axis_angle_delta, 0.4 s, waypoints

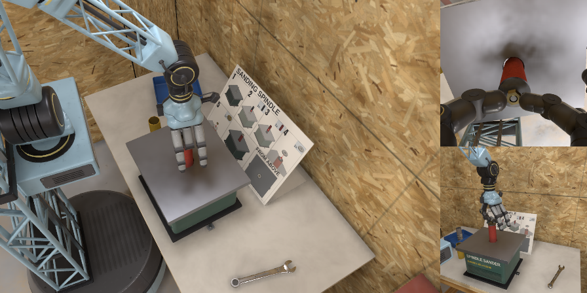R 430 -138 324, 0 0 -100, -9 -100 0, 13, tips 0 -20 158, 30 95 176, 0 17 160, -30 94 176. Camera 266 -768 1183, 23 53 -81, 93 -37 2

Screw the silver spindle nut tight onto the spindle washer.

position: 0.1 0.0 -0.1; rotation: 0.01 0.00 1.00 46.7; gripper: 2.2; thumb: 0.0 -0.4 0.0; index: 0.0 2.6 -1.6; middle: 0.0 0.5 0.0; ring: 0.0 2.5 -1.5
